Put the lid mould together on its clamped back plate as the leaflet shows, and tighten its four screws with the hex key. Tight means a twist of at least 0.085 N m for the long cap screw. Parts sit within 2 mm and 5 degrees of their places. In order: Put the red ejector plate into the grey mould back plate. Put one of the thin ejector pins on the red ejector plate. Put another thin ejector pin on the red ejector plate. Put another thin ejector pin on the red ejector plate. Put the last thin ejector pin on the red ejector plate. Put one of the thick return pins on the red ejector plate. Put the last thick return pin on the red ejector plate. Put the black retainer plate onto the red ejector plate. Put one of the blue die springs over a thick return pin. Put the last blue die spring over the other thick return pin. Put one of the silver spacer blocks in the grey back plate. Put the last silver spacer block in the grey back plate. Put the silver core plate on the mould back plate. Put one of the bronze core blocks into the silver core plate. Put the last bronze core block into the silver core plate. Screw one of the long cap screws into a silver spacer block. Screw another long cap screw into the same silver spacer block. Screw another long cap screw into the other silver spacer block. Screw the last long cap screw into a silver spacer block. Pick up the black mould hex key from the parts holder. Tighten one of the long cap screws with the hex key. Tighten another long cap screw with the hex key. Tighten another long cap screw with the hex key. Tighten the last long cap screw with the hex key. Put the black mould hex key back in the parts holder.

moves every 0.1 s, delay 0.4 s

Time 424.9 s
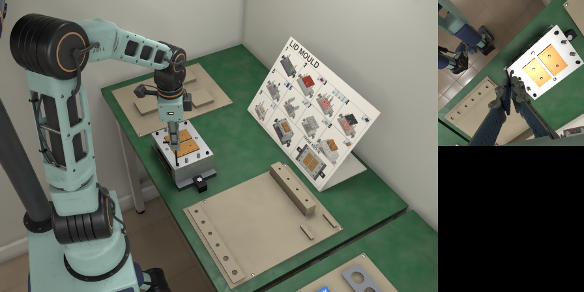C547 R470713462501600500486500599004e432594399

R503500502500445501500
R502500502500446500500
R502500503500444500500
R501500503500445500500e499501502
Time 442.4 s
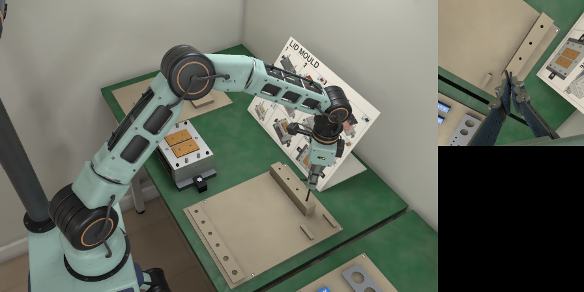C547 R564726438500600502521498598004e484623422

R501505500
R501505500
R500506500
R500506500
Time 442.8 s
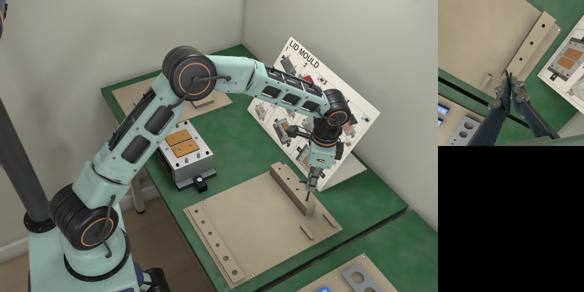C547 R564728438500600502521498598004e485624422

R500505500
R499505500
R499505500
R500505500500500499500e498502505
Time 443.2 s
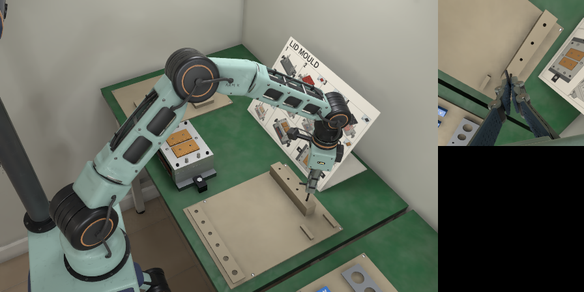C547 R564730438499600502521498598004e486625423

R500505500
R499505500499500499500
R499505500499500499500
R500504500
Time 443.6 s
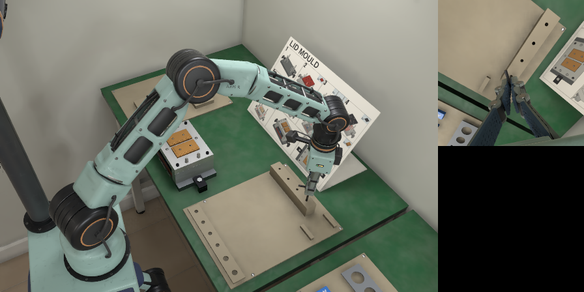C547 R564733438499600502521498598004e486626423

R500500500
hold
hold
hold
